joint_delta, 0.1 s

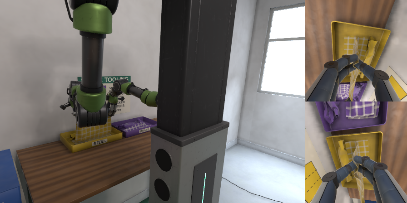R joints -11 9 94 -5 -53 -165, 621 -113 1001, 17 11 -98, -99 2 -17, 0, tips 0 -4 145, 12 3 147, -12 4 148. L joints -13 8 95 -6 -53 -159, 614 92 1001, 17 -17 -97, 98 7 16, 0, tips 0 3 146, 12 -4 147, -12 -4 147. Torso joints 792. Base. Camera -429 453 1344, 73 -66 -21, -66 -75 4

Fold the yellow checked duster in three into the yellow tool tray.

R499487498499508503500t500525485i500481490m500477487 L497487497498508505500t500475484i500521489m500521489 B500500500
